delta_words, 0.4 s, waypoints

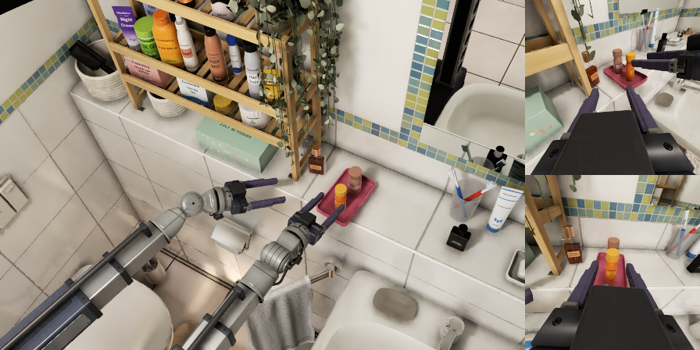R 53 1294 756, 58 29 76, 80 0 -60, 52. L -85 1298 804, 90 31 31, 32 0 -95, 52. Camera 1393, -8 83 55, 100 9 0

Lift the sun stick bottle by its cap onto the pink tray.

R left 44 up 1 near 59 tipaway 0 L right 0 tipaway 0
